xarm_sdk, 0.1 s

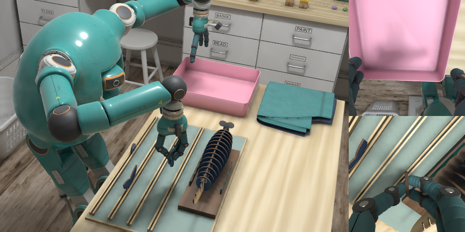R 472 -295 137, -1 3 -100, 71 70 2, 0, tips 0 -7 145, 12 8 146, -12 7 146. L 373 287 188, 0 0 -100, 0 -100 0, 126, tips 0 75 145, 12 -74 147, -12 -74 147. Base. Camera 830 -1384 1062, -25 78 -57, 94 33 4
right.set_servo_cartesian([471.5, -295.2, 137.2, 179.0, -1.5, 134.4])
right.set_gripper_position(0)
right.move_thumb(0.0, -7.4, 144.8)
right.move_index(11.5, 8.0, 146.0)
right.move_middle(-11.5, 7.3, 146.5)
left.set_servo_cartesian([372.6, 287.2, 188.4, -179.9, -0.3, -0.1])
left.set_gripper_position(850)
left.move_thumb(0.0, 75.1, 145.4)
left.move_index(11.5, -74.0, 146.6)
left.move_middle(-11.5, -74.0, 146.6)
base.move(0.0, 0.0, 0.0)

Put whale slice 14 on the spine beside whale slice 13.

right.set_servo_cartesian([509.1, -309.7, 150.8, 178.1, -1.0, 149.2])
right.move_thumb(0.0, 13.7, 132.8)
right.move_index(11.5, -7.4, 138.5)
right.move_middle(-11.5, -10.2, 137.9)
left.set_servo_cartesian([372.7, 287.5, 189.0, -179.9, -0.3, -0.1])
